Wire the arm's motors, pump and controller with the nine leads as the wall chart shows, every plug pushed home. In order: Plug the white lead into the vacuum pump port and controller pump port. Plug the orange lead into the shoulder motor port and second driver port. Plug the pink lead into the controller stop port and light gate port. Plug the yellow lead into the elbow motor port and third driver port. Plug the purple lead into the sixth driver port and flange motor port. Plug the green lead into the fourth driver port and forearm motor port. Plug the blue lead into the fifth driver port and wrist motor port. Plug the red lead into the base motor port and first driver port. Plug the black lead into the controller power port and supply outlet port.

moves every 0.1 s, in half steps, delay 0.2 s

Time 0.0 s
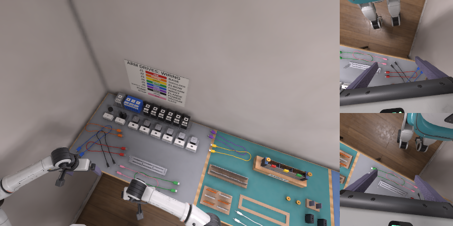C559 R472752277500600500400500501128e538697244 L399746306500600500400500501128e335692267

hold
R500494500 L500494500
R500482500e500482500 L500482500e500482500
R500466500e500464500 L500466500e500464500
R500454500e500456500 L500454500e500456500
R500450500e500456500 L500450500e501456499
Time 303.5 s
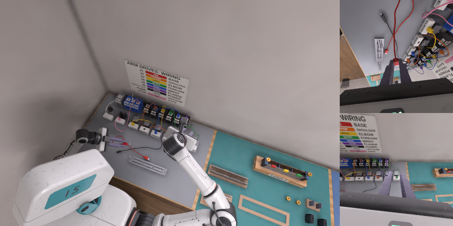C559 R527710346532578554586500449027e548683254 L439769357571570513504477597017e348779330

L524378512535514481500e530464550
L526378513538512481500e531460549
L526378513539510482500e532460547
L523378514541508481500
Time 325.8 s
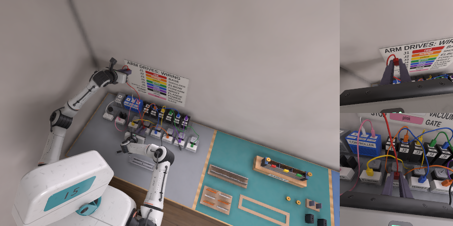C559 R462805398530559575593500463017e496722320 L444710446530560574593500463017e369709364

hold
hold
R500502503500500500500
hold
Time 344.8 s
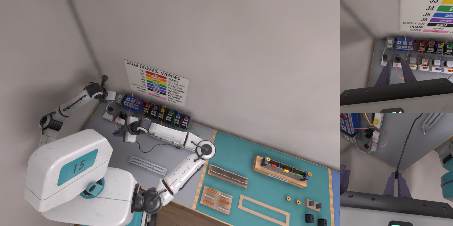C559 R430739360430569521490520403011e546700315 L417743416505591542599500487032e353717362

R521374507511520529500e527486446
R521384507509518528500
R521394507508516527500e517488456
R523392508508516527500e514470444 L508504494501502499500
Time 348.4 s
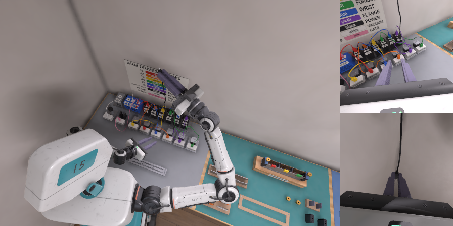C559 R493638377432479570428500430011e560702278 L480775362558557557570500429032e375745358

hold
hold
hold
hold
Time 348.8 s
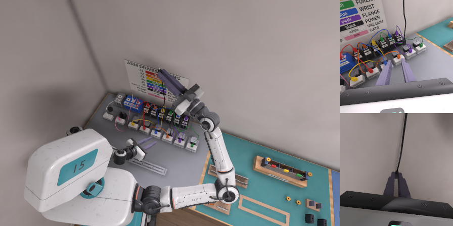C559 R493638377432479570428500430011e560702278 L480775362558557557570500429032e375745358

hold
hold
hold
hold
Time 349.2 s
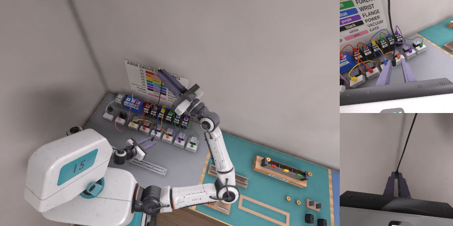C559 R493638377432479570428500430011e560702278 L480775362558557557570500429032e375745358

hold
hold
hold
hold
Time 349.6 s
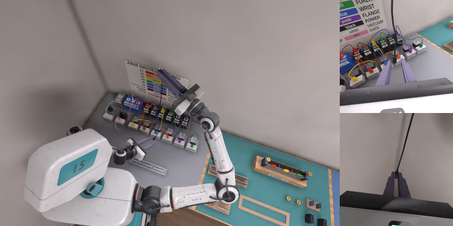C559 R493638377432479570428500430011e560702278 L480775362558557557570500429032e375745358

hold
hold
hold
hold
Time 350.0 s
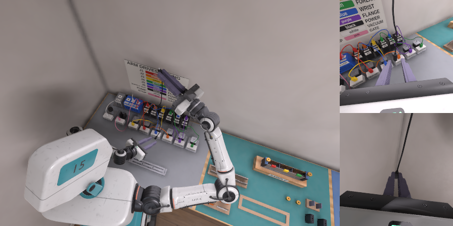C559 R493638377432479570428500430011e560702278 L480775362558557557570500429032e375745358

hold
hold
hold
hold
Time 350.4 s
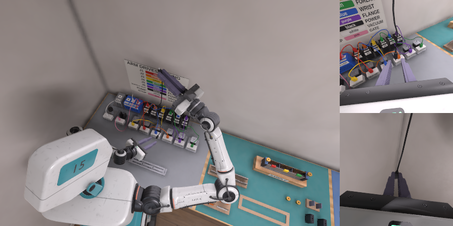C559 R493638377432479570428500430011e560702278 L480775362558557557570500429032e375745358

hold
hold
hold
hold
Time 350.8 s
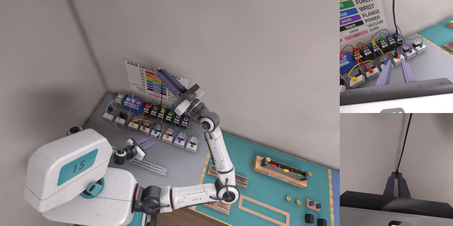C559 R493638377432479570428500430011e560702278 L480775362558557557570500429032e375745358

hold
hold
hold
hold
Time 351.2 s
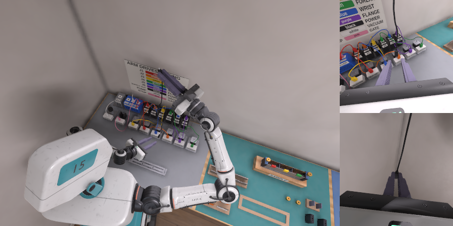C559 R493638377432479570428500430011e560702278 L480775362558557557570500429032e375745358

hold
hold
hold
hold
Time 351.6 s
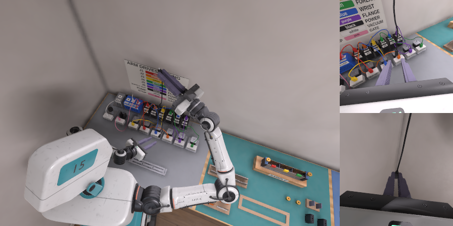C559 R493638377432479570428500430011e560702278 L480775362558557557570500429032e375745358

hold
hold
hold
hold
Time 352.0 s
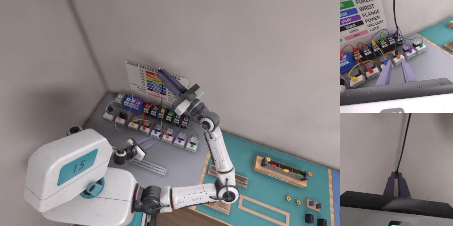C559 R493638377432479570428500430011e560702278 L480775362558557557570500429032e375745358

hold
hold
hold
hold
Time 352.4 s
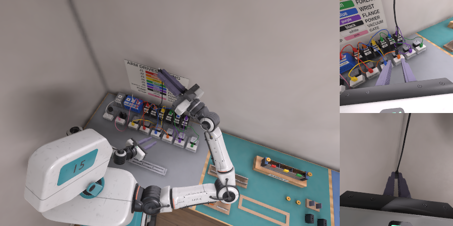C559 R493638377432479570428500430011e560702278 L480775362558557557570500429032e375745358

hold
hold
hold
hold
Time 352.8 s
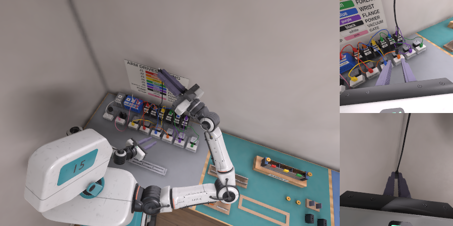C559 R493638377432479570428500430011e560702278 L480775362558557557570500429032e375745358

hold
hold
hold
hold
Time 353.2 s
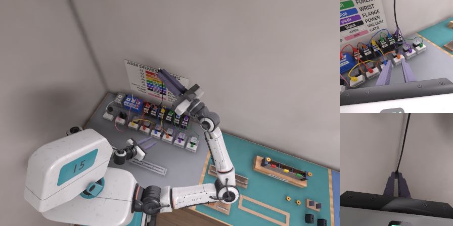C559 R493638377432479570428500430011e560702278 L480775362558557557570500429032e375745358

hold
hold
hold
hold
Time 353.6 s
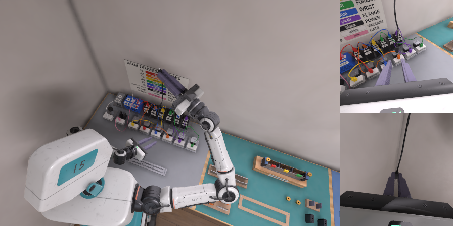C559 R493638377432479570428500430011e560702278 L480775362558557557570500429032e375745358

hold
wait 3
L503500503500498500500
L517502511500488500500e532510492
L533504518500478500500e562512484
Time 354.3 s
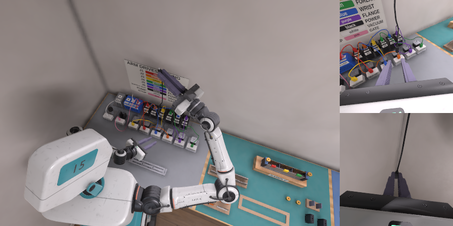C559 R493638377432479570428500430011e560702278 L480775362558557557570500429032e375745358

L542506520500474500500e574508480
L540504522500476500500
L532502527501486501500
L525500532
